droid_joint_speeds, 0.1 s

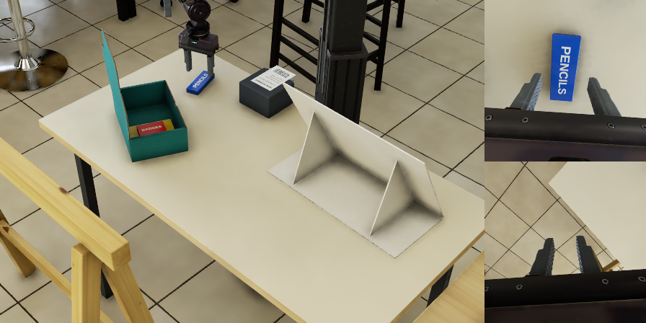R joints 72 54 -106 103 -62 -17 136, 400 -244 141, 0 0 -100, -1 100 0, 30. L joints 62 4 -115 82 -60 -24 45, 318 -25 53, 0 1 -100, 84 -54 -1, 62. Torso joints 901. Base. Camera 404 1811 1240, -9 -76 -65, -99 12 0

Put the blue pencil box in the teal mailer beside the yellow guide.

[0.00, 0.01, 0.00, 0.03, 0.00, -0.02, 0.02, 0.73, -0.15, -0.03, -0.11, -0.22, 0.21, -0.02, -0.18, 0.43, -0.001, 0.000, 0.000, 0.00]
